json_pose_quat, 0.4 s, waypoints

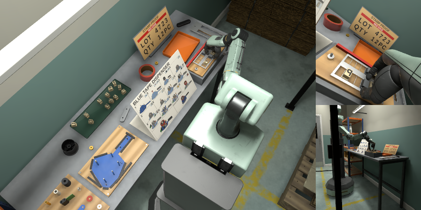R 730 336 955, 0 2 -100, 10 99 2, 15, tips 20 33 149, 20 80 150, 9 54 76, -13 52 67. Base. Camera -364 -37 2296, 40 29 -87, 55 -83 -2
{"arm": {"position": [0.730, 0.336, 0.955], "rotation": [0.000, 0.051, 0.999, 0.012], "gripper": 0.015, "thumb": [0.020, 0.033, 0.149], "index": [0.020, 0.080, 0.150], "middle": [0.009, 0.054, 0.076], "ring": [-0.013, 0.052, 0.067]}, "base": [0.000, 0.000, 0.000]}

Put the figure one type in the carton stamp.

{"arm": {"position": [0.730, 0.336, 0.980], "gripper": 0.014, "index": [0.020, 0.079, 0.150], "middle": [0.008, 0.053, 0.083], "ring": [-0.013, 0.050, 0.074]}}
